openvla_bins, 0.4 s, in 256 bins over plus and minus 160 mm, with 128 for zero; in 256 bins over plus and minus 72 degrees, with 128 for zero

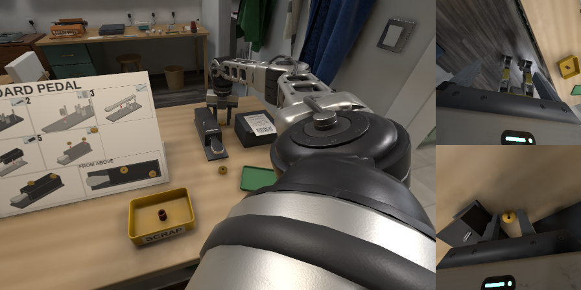R 16 -92 783, 0 77 64, 100 4 -4, 38. L -367 150 30, 0 77 64, 48 -56 67, 110. Base. Head -61 40. Camera 449, 0 -77 -64

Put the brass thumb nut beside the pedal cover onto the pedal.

129 129 129 128 128 128 87 128 128 128 128 128 128 255 128 128 128 128 128
